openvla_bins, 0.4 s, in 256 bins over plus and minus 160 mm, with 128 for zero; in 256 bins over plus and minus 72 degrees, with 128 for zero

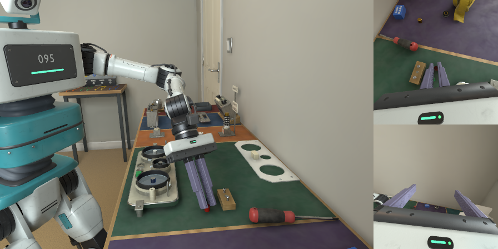R -208 -187 285, 100 2 7, 6 18 -98, 128. L 51 193 632, 29 93 -23, -88 16 -45, 13. Base. Camera 395, -3 -96 -29

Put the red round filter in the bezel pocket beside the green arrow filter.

128 128 128 128 128 128 255 125 97 118 126 123 130 18 128 128 128
